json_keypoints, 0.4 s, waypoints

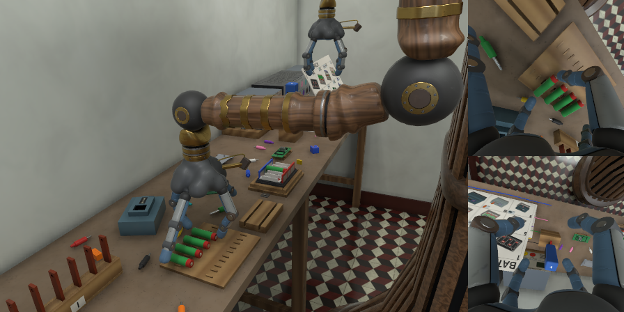R 399 -549 278, 0 0 -100, 53 85 0, 121, tips 0 -70 179, 70 0 179, 0 70 179, -70 0 179. L 458 238 39, 0 0 -100, -100 -1 0, 70, tips 0 45 179, 146 0 157, 0 -45 179, -146 0 158. Base. Camera 34 820 513, 46 -80 -39, -88 -47 -5
{"right": {"points": [398.6, -549.6, 397.6, 361.0, -608.8, 277.5, 436.2, -489.9, 277.7], "thumb": [0.0, -70.4, 178.9], "index": [70.3, 0.0, 179.2], "middle": [-0.1, 69.9, 179.1], "ring": [-70.1, 0.0, 179.0]}, "left": {"points": [457.8, 237.8, 158.8, 412.7, 237.2, 38.8, 503.0, 238.2, 38.8], "thumb": [0.0, 44.6, 179.0], "index": [146.2, 0.0, 157.3], "middle": [0.2, -45.4, 179.3], "ring": [-145.5, 0.0, 158.0]}, "base": [0.0, 0.0, 0.000]}

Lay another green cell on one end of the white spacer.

{"right": {"points": [398.5, -549.7, 397.5, 360.8, -609.1, 277.4, 436.2, -489.8, 277.6], "thumb": [0.0, -70.9, 178.4], "index": [70.2, 0.0, 179.3], "middle": [-0.1, 70.2, 179.1], "ring": [-69.8, 0.0, 178.6]}, "left": {"points": [457.7, 237.6, 152.6, 412.8, 237.0, 32.5, 503.1, 238.0, 32.7], "thumb": [0.0, 45.1, 178.3], "index": [146.7, 0.0, 157.1], "middle": [0.3, -45.2, 179.4], "ring": [-145.6, 0.0, 158.1]}, "base": [0.1, -0.1, 0.000]}
